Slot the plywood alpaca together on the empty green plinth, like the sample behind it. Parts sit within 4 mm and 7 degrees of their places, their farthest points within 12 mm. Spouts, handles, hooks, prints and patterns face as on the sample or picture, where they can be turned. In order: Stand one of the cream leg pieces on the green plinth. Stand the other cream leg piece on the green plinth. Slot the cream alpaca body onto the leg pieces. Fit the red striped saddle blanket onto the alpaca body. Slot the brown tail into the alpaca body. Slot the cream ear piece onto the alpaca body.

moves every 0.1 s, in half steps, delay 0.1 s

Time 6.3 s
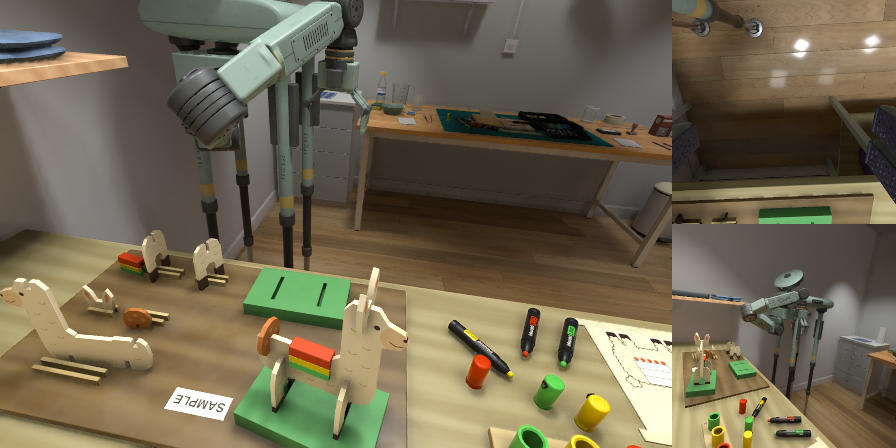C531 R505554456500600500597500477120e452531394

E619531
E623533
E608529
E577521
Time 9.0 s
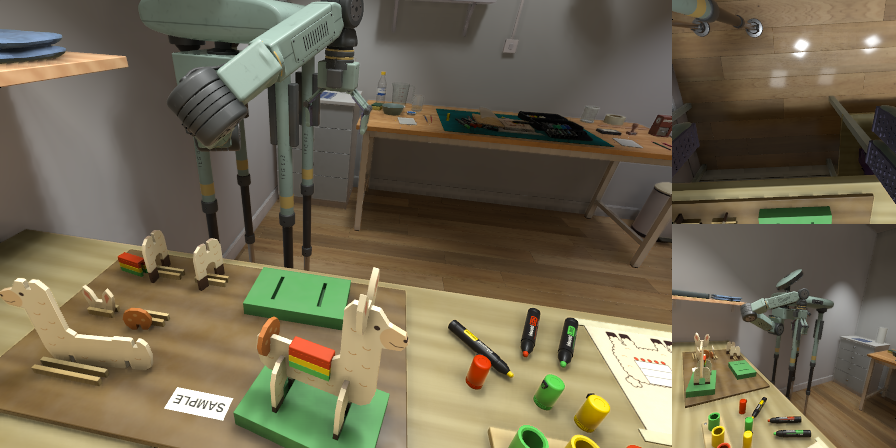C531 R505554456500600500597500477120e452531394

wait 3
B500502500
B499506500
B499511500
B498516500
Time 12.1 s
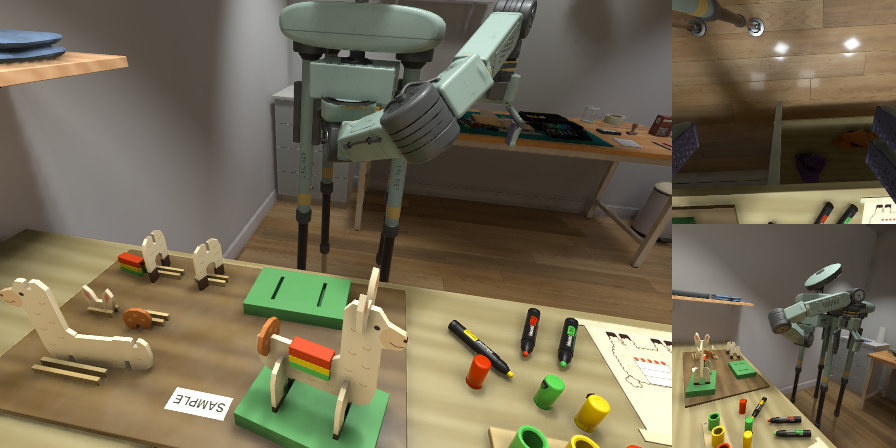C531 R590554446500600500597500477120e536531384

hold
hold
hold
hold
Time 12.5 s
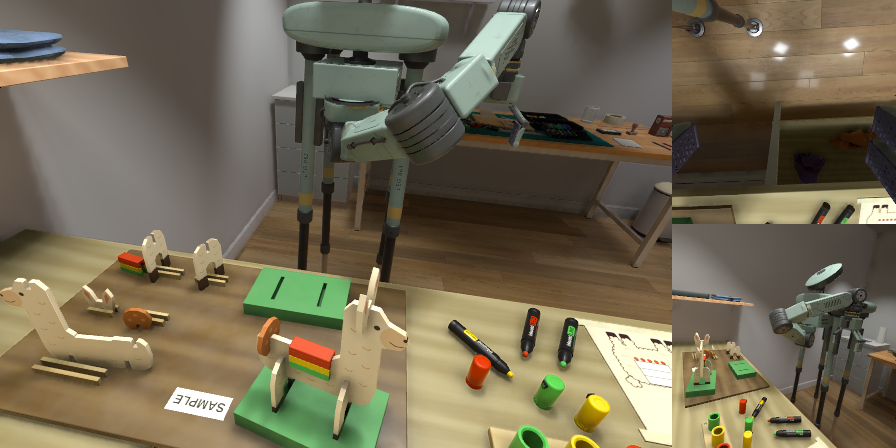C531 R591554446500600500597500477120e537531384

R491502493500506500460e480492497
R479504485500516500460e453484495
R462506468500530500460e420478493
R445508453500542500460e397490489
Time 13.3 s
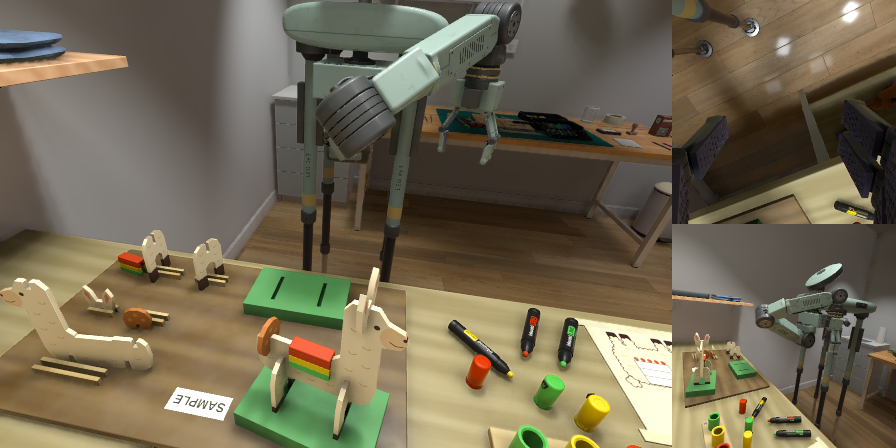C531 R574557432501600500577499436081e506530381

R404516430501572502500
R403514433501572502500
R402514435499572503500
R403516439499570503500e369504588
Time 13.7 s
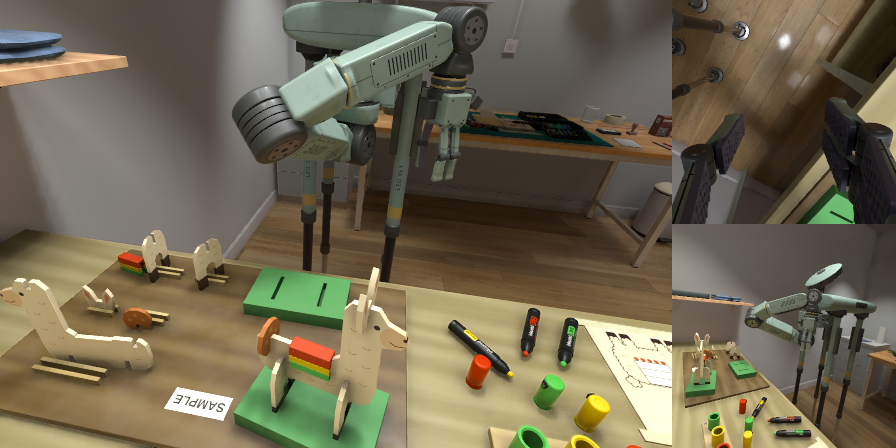C531 R552560417501600501531500405062e474536389

R402516442498570501500e364470630
R398514443498570501500e380458650
R393514445499572503500e407474640
R391516446501574502500e430478635
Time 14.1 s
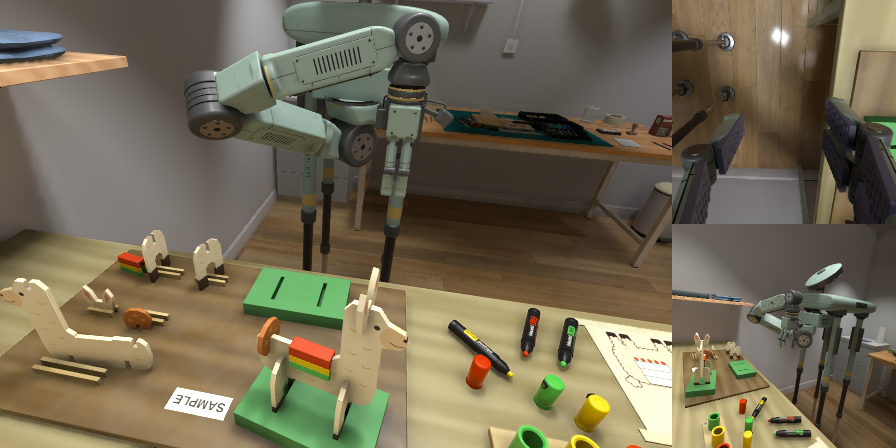C531 R531564404501600500479500402062e446533414

R392516450500574500500e448488619
R387514452498576501500
R390514455498574501500
R389516458499574503500
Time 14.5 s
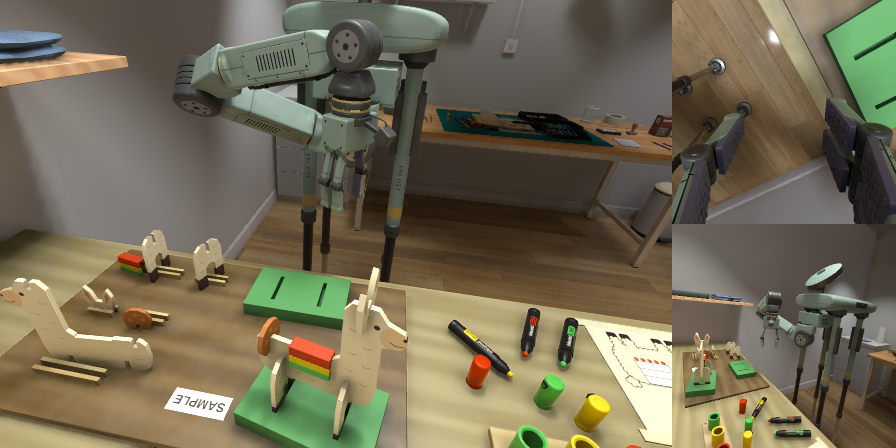C531 R506567393501600501429501429062e433531440

R386516461499574503500
R387514465499572503500
R386516467499572503500
R385516470499574503500
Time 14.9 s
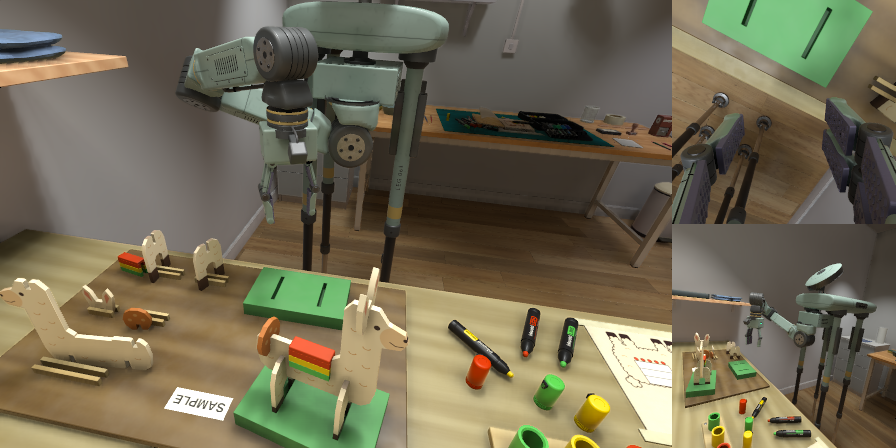C531 R482571384501600501403501478062e430533455

R390516472498570501500
R402514476498560501500
R421516479501548502500
R442516484501538502500
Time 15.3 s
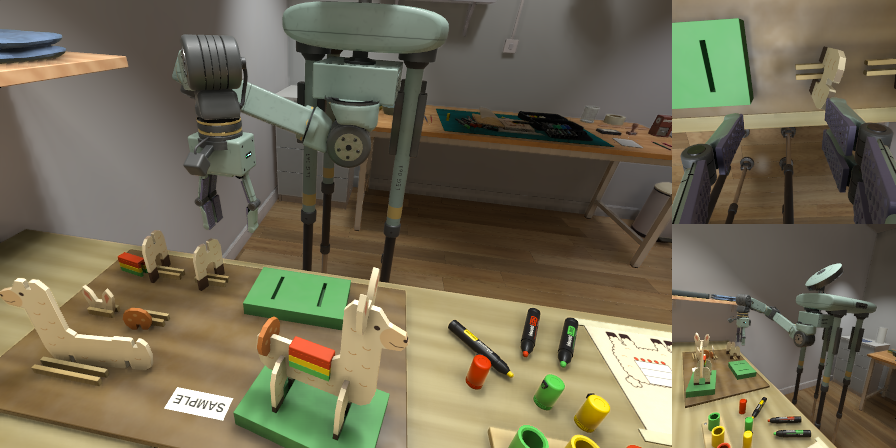C531 R458574379501600500404501529062e429532462

R463516489499524503500
R478516494499514503500
R492510497
R499504498
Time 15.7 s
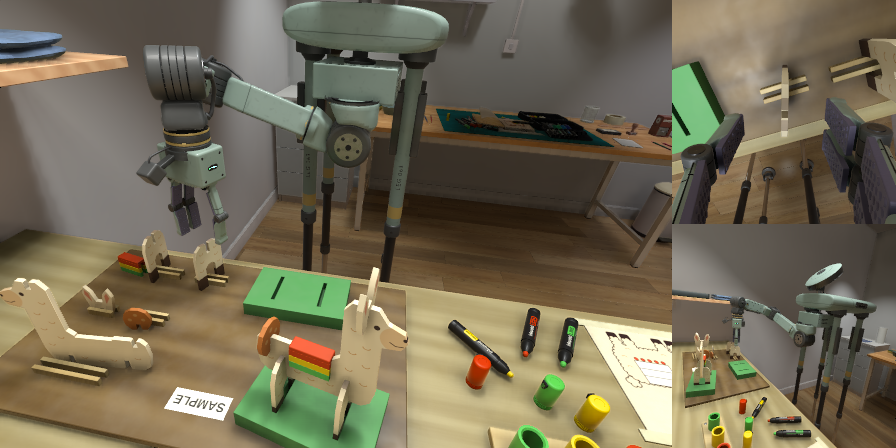C531 R448578377500600500412500548062e429533463

hold
hold
R502512499500500500460
R502526499
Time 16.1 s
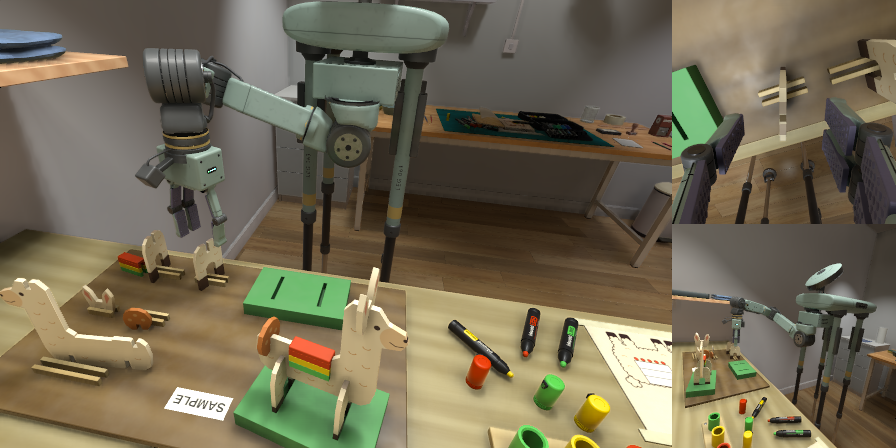C531 R448578376500600500412500548062e429533463

R502538499
R502544499
R500538500
R500522500
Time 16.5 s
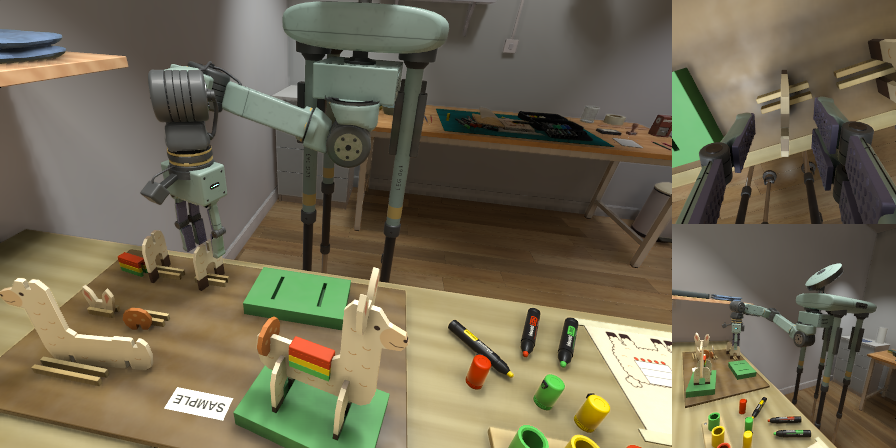C531 R449586376500600501412500548041e428536463

R500510500
hold
R500500500
R500500500498498501478
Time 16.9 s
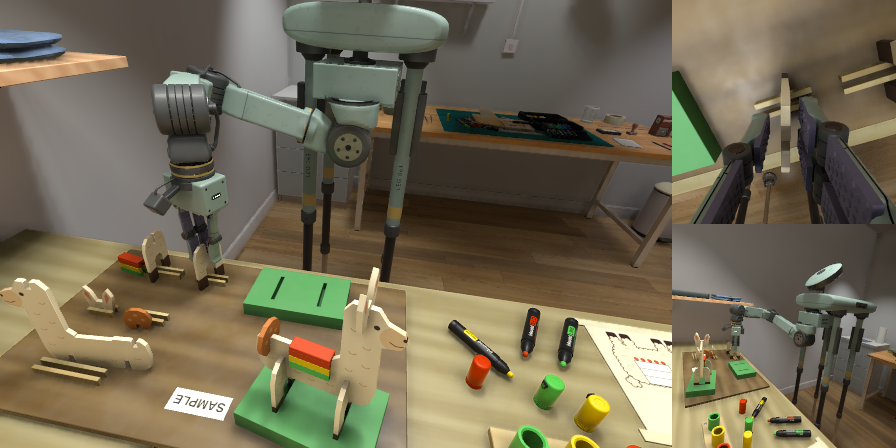C531 R449589376500600500412500548022e427538463

hold
hold
hold
hold
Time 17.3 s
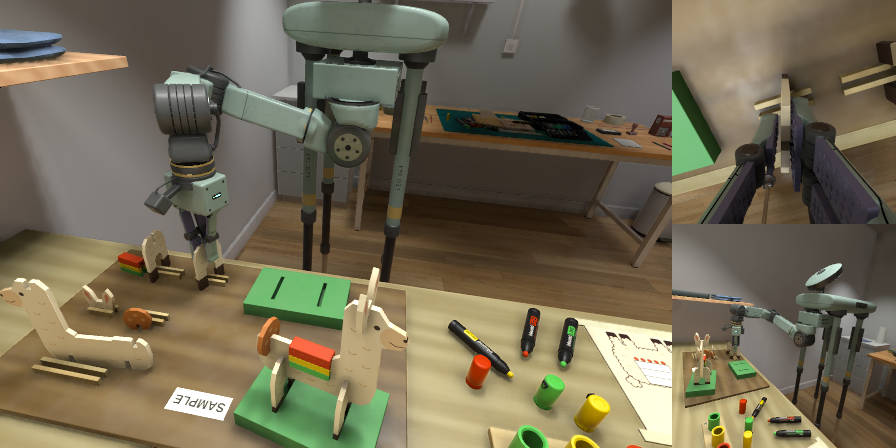C531 R449589376499600500412500548006e427538464

hold
hold
hold
hold
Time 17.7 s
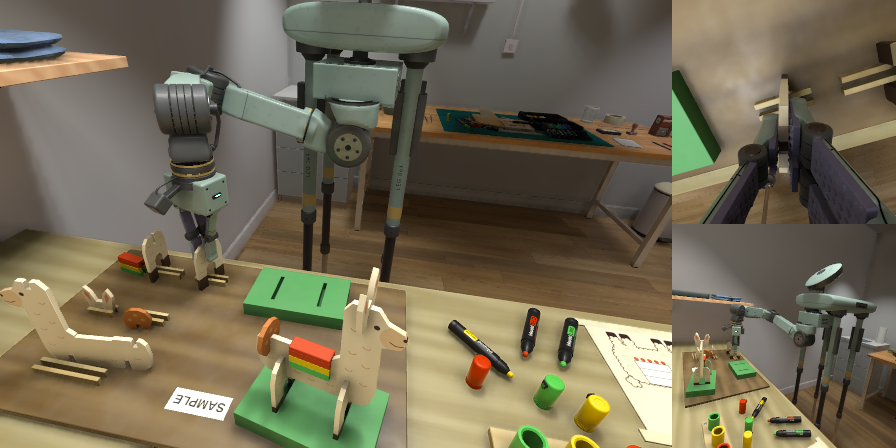C531 R449589376499600500412500548006e427538464

hold
R500486500
R504470499
R520450496500498500500
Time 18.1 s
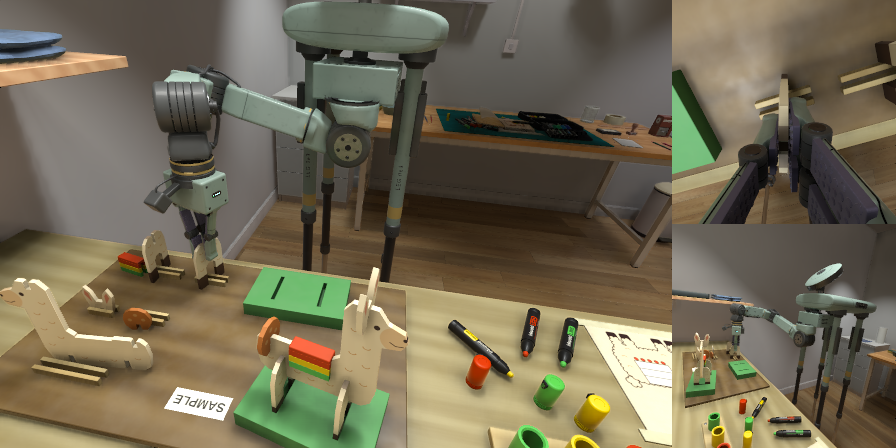C531 R449587376500600500412500548005e427537464

R541442490500494500500
R574458482500486500500
R601482473502482499500
R615496470502480499500
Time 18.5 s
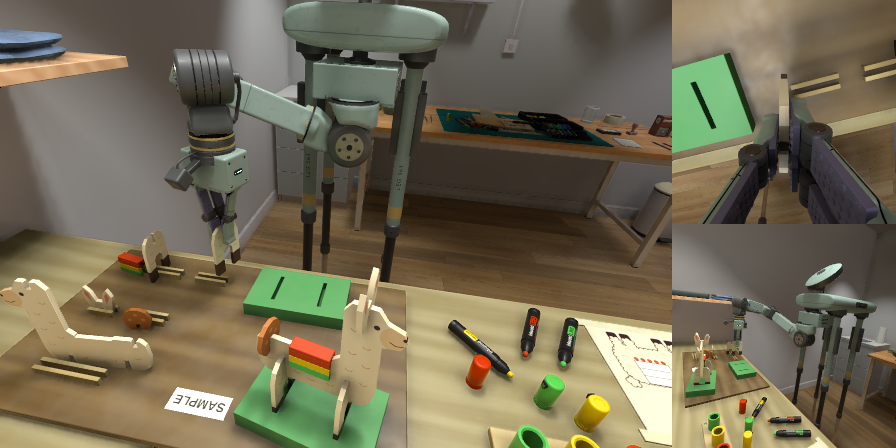C531 R461578373499600500409500541005e430531459

R619498470499478498500
R616498472497478499500
R608498475499480498500e526492423
R594502478499484498500e526496430
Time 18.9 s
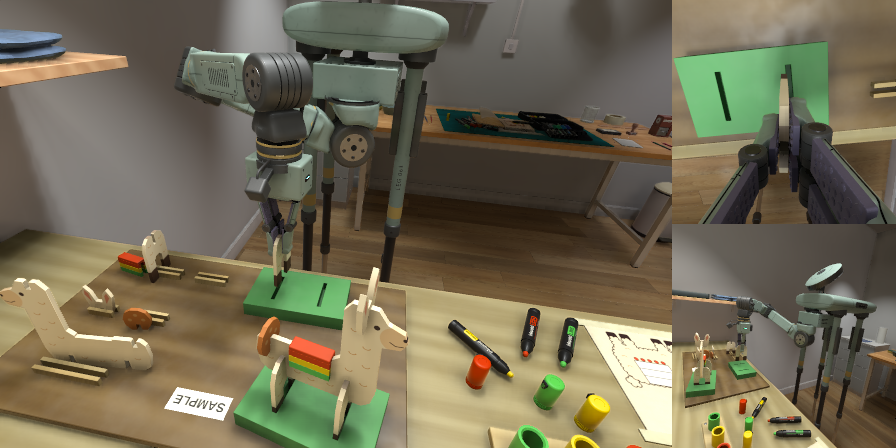C531 R487577367499600500403499526005e434527443

R570504481499488498500e522498446
R545506489499492498500e513508463
R526510494500496500500e503518475
R510508498500498500500
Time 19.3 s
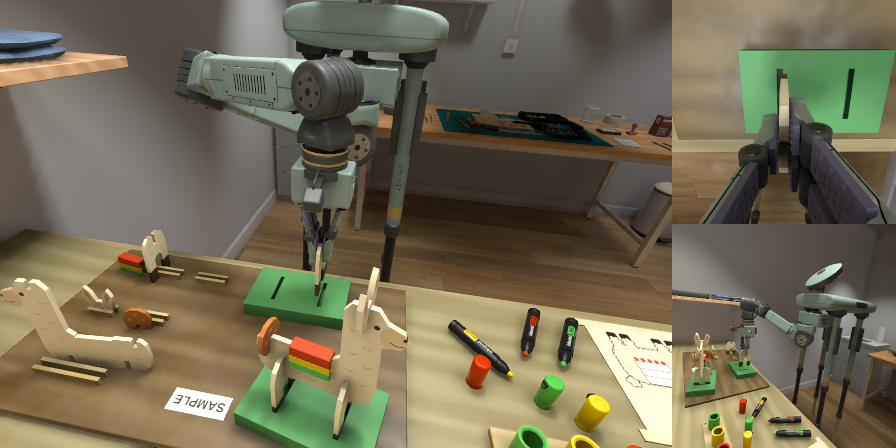C531 R500578364500600500402500518005e439527430

hold
hold
R499508498
R497518499
R497522499
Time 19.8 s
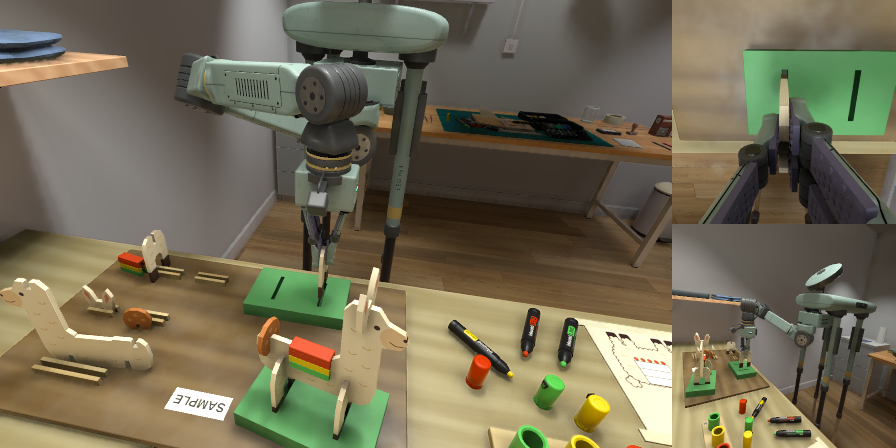C531 R501579363500600500401500517005e439529428

R500518500
R500514500
R500512500
R500510500
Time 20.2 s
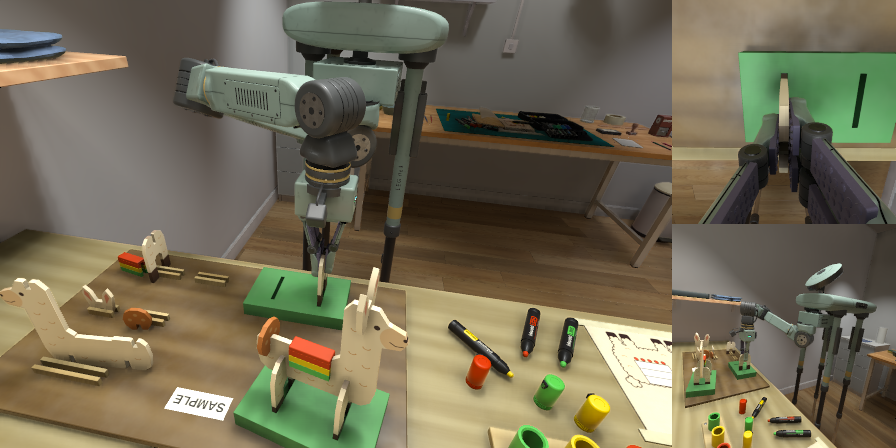C531 R501583363500600500401500517005e438531428

hold
hold
hold
R500510500
R500518500
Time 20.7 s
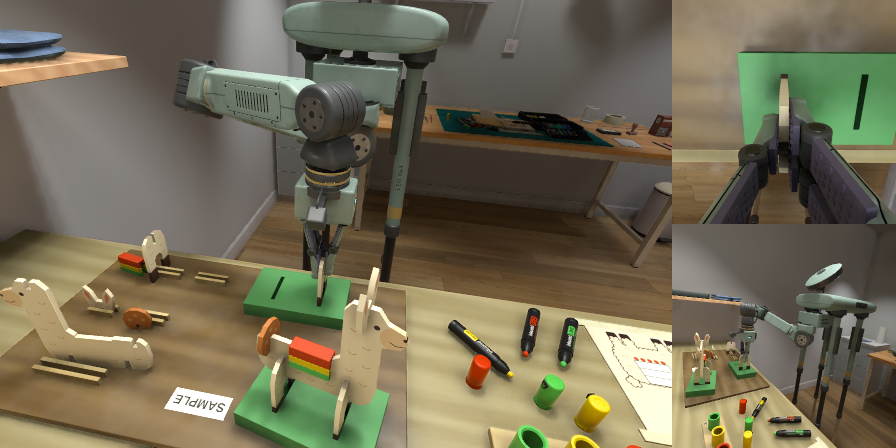C531 R501584363500600500401500517005e438531428

R500522500
R500520500
R500514500
hold
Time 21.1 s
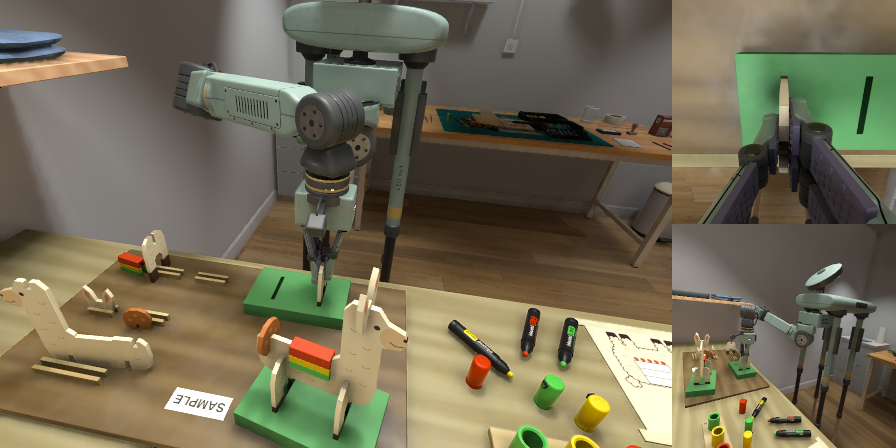C531 R501587363500600500402500517005e438532428

R500512500
hold
hold
R500506500
R500502500500500500516
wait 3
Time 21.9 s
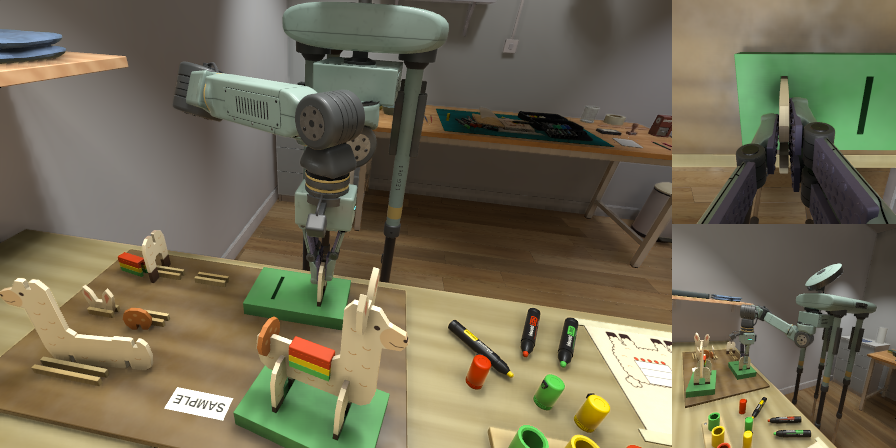C531 R501587363500600500402500517011e438532428

R500498500
hold
hold
hold
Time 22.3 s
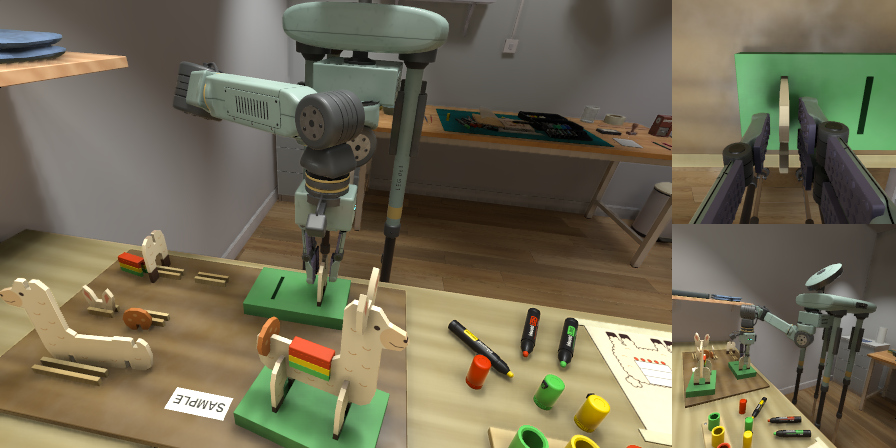C531 R501587363500600500402500517022e438532428

R500488500
R500472500
R498450501
R490434502500500500540
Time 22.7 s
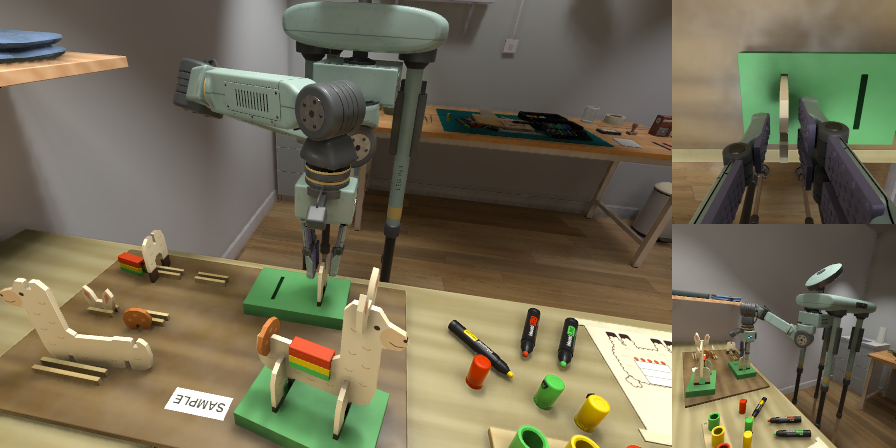C531 R501583363500600500401500517022e438531428

R466446507
R439468513
R413490519502498499500
R394500524
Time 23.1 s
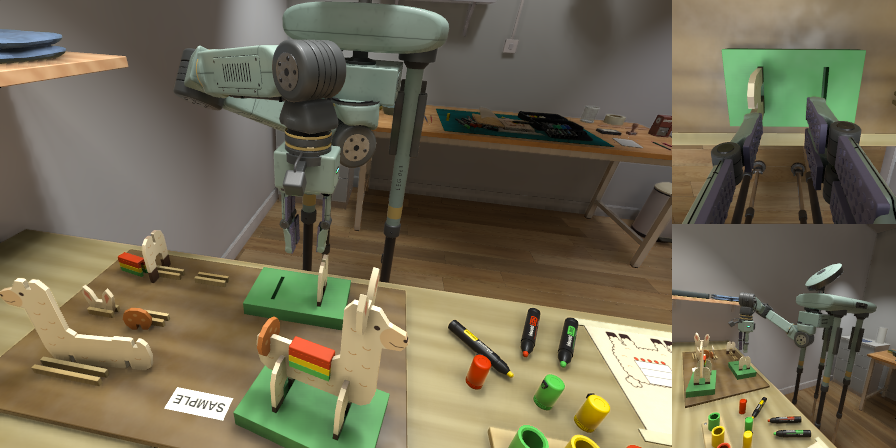C531 R491573365500600500401500517038e437527434

R388504527500498500500
R384506526e471532569
R382506527500496500500e475534563
R384506526e487510565
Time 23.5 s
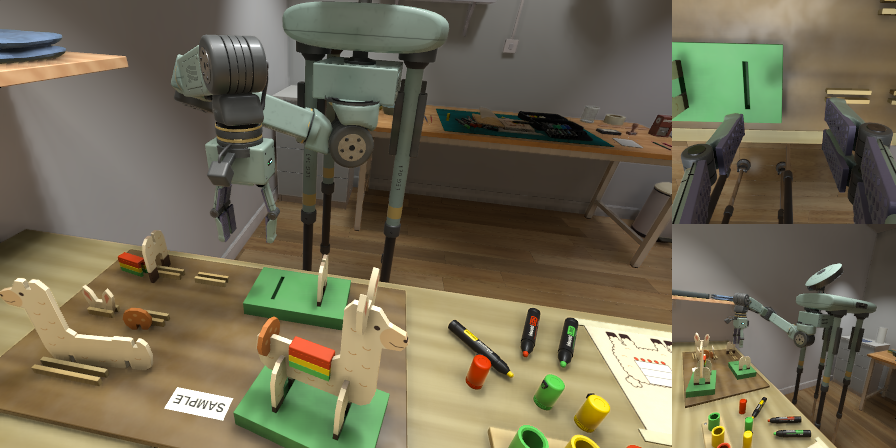C531 R466574371500600500401501515062e430533449

R384504526501498502500e497490563
R382504527e498498555
R389504524501498502500
R397506523
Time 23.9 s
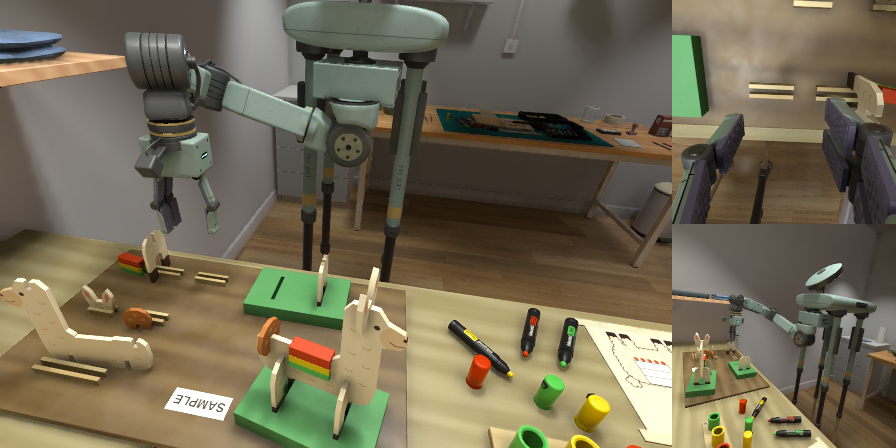C531 R441574377501600500401501514062e428535463

R416508520501498502500
R437512514e501498519
R460516507e505486513
R482516503e506486509
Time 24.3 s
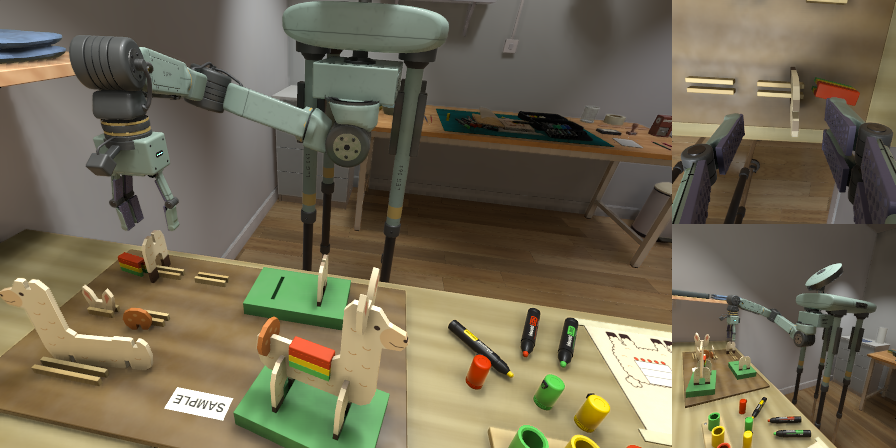C531 R424577381500600500401500512062e428537468

Re502494506
R500502500
hold
hold
R500512500500500500460
